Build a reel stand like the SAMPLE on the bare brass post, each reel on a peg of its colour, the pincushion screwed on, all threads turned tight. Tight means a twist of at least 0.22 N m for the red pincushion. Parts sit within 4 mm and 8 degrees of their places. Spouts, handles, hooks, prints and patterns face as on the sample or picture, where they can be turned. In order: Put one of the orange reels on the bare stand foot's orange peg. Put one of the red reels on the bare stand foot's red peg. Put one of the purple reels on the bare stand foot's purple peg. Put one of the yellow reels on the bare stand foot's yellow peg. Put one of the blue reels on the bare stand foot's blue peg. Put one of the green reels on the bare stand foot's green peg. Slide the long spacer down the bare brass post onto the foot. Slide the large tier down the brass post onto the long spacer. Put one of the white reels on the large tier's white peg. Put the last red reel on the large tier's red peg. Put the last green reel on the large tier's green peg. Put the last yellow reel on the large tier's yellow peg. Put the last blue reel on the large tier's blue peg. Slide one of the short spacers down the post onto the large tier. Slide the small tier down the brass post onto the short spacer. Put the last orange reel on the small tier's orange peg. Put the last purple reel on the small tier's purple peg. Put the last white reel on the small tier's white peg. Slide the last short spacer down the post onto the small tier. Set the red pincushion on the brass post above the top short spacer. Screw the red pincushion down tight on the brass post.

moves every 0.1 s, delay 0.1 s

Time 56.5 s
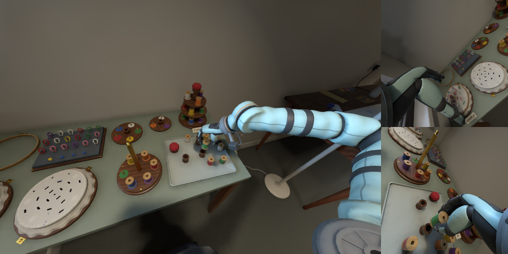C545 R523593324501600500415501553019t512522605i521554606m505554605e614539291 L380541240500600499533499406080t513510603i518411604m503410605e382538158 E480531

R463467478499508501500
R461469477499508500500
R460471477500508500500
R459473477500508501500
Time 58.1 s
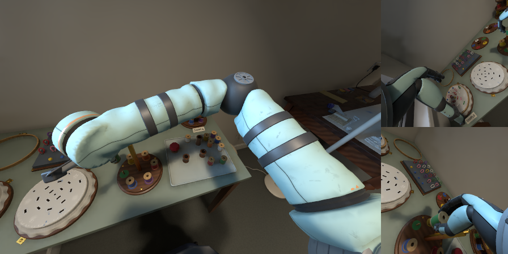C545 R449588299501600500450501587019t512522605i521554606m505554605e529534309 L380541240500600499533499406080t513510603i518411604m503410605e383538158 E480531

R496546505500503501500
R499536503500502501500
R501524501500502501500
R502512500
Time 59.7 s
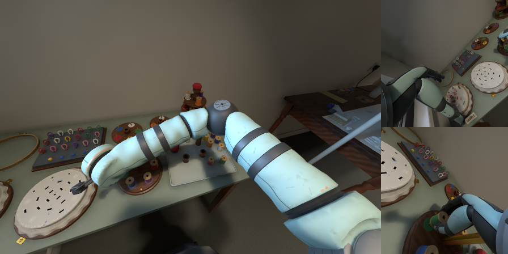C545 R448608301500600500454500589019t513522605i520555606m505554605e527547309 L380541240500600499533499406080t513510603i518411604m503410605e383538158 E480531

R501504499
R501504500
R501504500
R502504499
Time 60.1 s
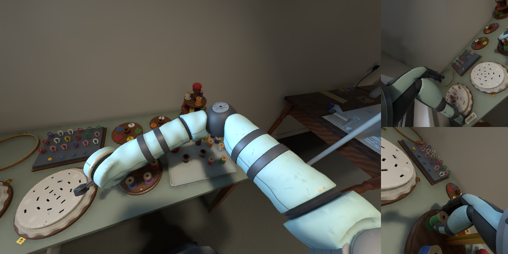C545 R448611301500600500454500589019t513522605i520555606m505554605e527549308 L380541240500600499533499406080t513510603i518411604m503410605e383538158 E480531

R502504499t501511497i499493498m500496498
R501504500t500502500i500499500m500499500
R501503500t500499500i500501500m500501500
Rt500499500i500502500m500502500
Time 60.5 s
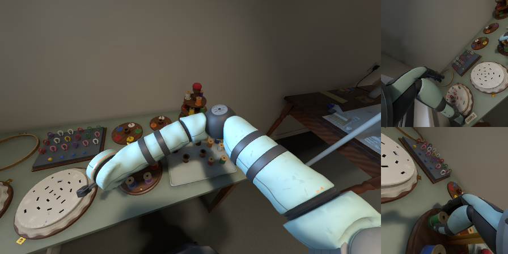C545 R448613301500600500454500589021t513521605i520556606m505555606e527551308 L380541240500600499533499406080t513510603i518411604m503410605e383538158 E480531

R501499499t500499500i500502500m500502500
Rt500498500i500503500m500503500
Rt500493500i500507500m500507500
Rt500493499i500508499m500509499
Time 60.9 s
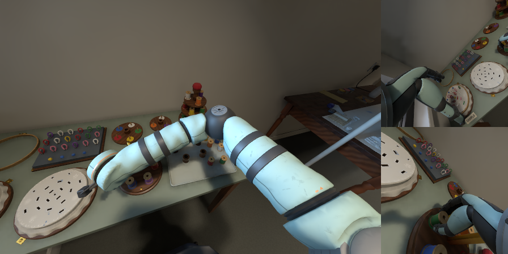C545 R448614301500600500454500589029t513518605i520560606m505559606e527551308 L380541240500600499533499406080t513510603i518411604m503410605e383538158 E480531

hold
Rm500503500
Rt500499500i500501500
R501494499
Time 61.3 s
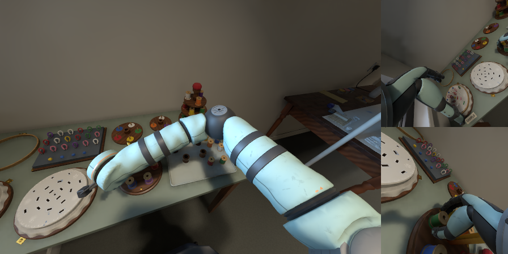C545 R448614301500600500454500589039t513513604i520566605m505565605e527551308 L380541240500600499533499406080t513510603i518411604m503410605e383538158 E480531

R501487499
R501481500
R502476500
R503466499
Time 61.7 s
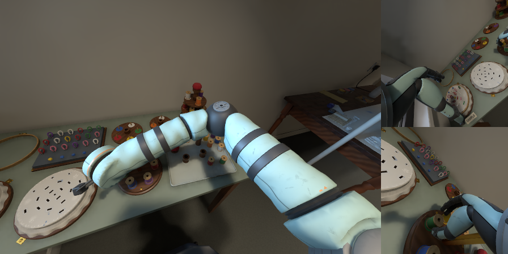C545 R448606301500600500454500589040t513513604i520566605m505565605e527547309 L380541240500600499533499406080t513510603i518411604m503410605e383538158 E480531

R504454498
R508448499499499501500
R513447501498498501500
R520453505498497502500
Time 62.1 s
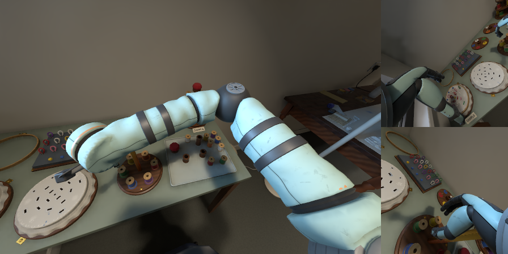C545 R450588301499600499453500588040t513513604i520566605m505565605e530537310 L380541240500600500533499406080t513510603i518411604m503410605e383538158 E480531

R528463510497495503500
R536476516496493504500
R543490522495492504500
R546502526495492505500
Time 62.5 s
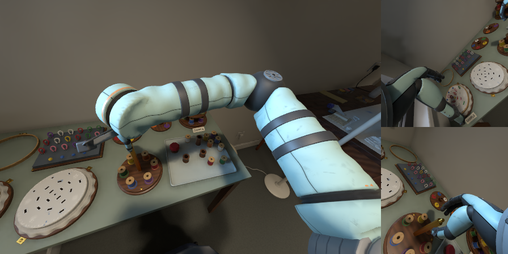C545 R463575307494600494446502584040t513513604i520566605m505565605e547530314 L380541240500600500533499406080t513510603i518411604m503410605e383538158 E480531

R546511527495492505500
R545516528495492505500
R544518528495492505500
R543520528496492505500
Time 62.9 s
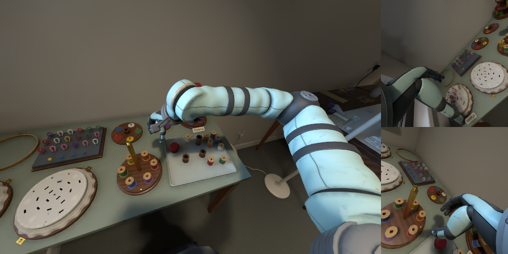C545 R482580319487598485435503576040t513513604i520566605m505565605e575540314 L380540240500600500533499406080t513510603i518411604m503410605e383538158 E480531

R542522528496491505500
R541523528495491505500
R541523529495492506500
R540523529496492506500
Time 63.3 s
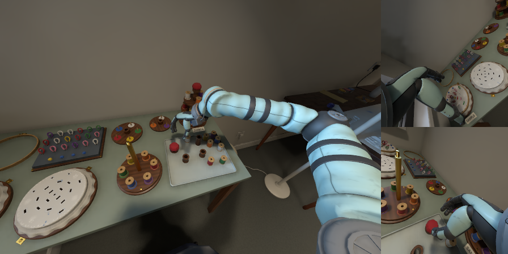C545 R500590331482595475426503567040t513513604i520566605m505565605e595548306 L380540240500600500533499406080t513510603i518411604m503410605e383538158 E480531

R539524529496491505500e514520489
R538524529496492504500e507522492
R537523528497494503500
R530517522498495503500
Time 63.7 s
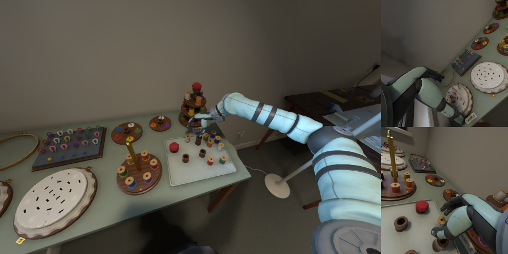C545 R517601345478592466418501558040t513513604i520566605m505565605e603556300 L380540240500600500533499406080t513510603i518411604m503410605e382539158 E480531

R518510513499496502500
R508505506
R503501501
hold
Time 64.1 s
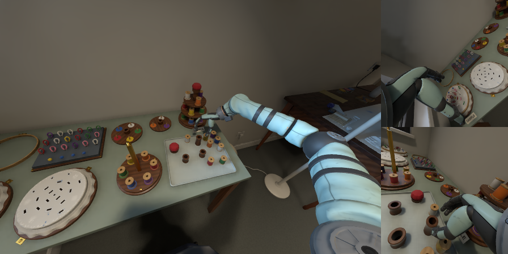C545 R524606350477590464416500554040t513513604i520566605m505565605e602561300 L380541240500600499533499406080t513510603i518411604m503410605e382538158 E480531

hold
hold
R498505497
R496510494t500503500i500497500m500497500
R496512493t500505500i500495500m500495500
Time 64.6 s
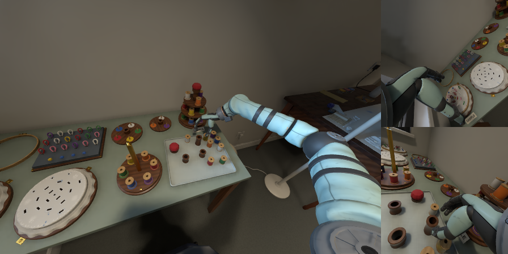C545 R523608349477590464416500554040t513513604i520566605m505565605e602562299 L380541240500600499533499406080t513510603i518411604m503410605e382538158 E480531

R496511493t500505500i500495500m500495500
R497509495501500500500t500504500i500495500m500495500
R499505497t500504500i500495500m500495500
R500502498t500504500i500495500m500495500
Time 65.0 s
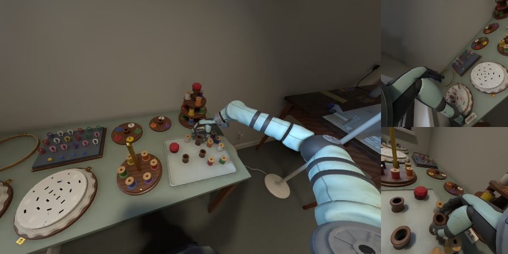C545 R522613347477591465416500554028t513518604i520560605m505559605e602564299 L380541240500600499533499406080t513510603i518411604m503410605e382538158 E480531

Rt500504500i500495500m500495500
Rt499500500i500499500m500499500
Rt500506499i500497499m500498499
Rt501513496i499495498m500495497
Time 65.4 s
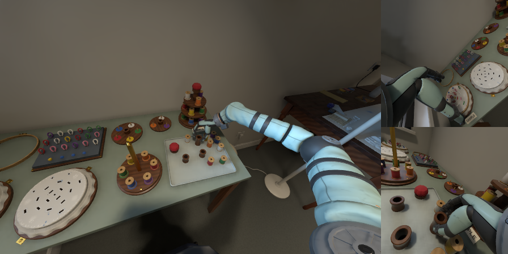C545 R522613347477591465416500554025t513519605i520557606m505556606e602564299 L380541240500600499533499406080t513510603i518411604m503410605e383538158 E480531

Rt502517495i499493498m500493497
R500498499
R499495498500499500500t501515496i499492498m500492497
R496490496500498500500i499491498
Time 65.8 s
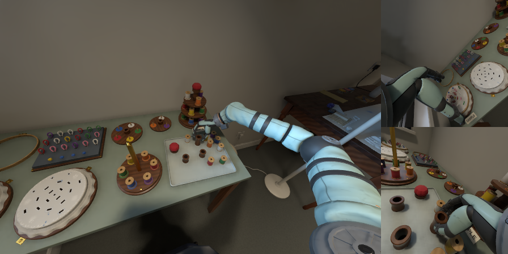C545 R522613347477591465416500554021t513521604i520556605m505555605e602564299 L380541240500600499533499406080t513510603i518411604m503410605e382538158 E480531

R488481491500496500500
R480474486500493500500
R473469482500491500500
R469466479500490500500
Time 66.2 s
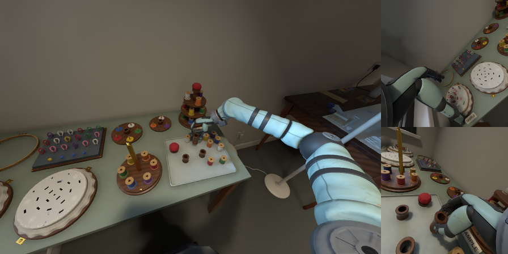C545 R516606344480591463413500549021t513521604i520556605m505555605e600562301 L380541240500600499533499406080t513510603i518411604m503410605e382538158 E480531

R467464477500489500500
R467464477500489501500
R468464478499489501500
R468464478499489500500
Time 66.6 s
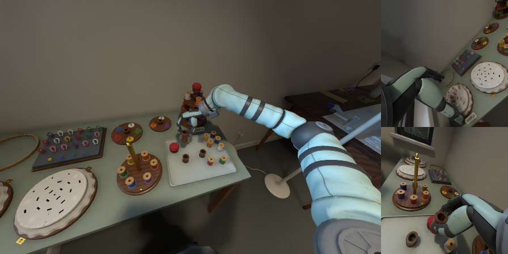C545 R502591334486591461406500534021t513521604i520556605m505555605e593557306 L380541240500600499533499406080t513510603i518411604m503410605e383538158 E480531

R468464478500489500500
R469463478500489501500
R468464478500489501500
R467466478500489500500
